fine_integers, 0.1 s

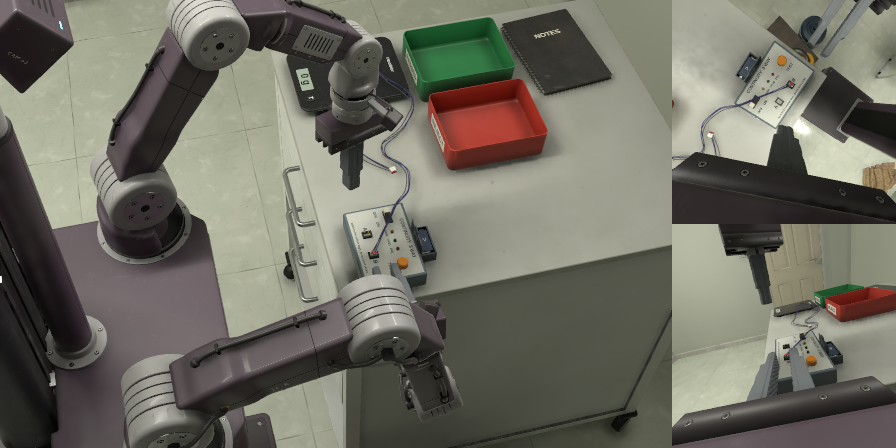R 425 74 736, 0 97 -24, 100 0 0, 18. L 404 232 796, -4 -14 -99, -93 -35 9, 0. Camera 142 -792 2083, 13 59 -80, 97 -23 -1
42456,7394,73578,-13839,-13832,-10856,1841,40445,23234,79610,24752,-17000,621,0

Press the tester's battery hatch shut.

42463,7416,73566,-13842,-13831,-10852,1841,42207,21629,78027,24887,-18985,1116,10
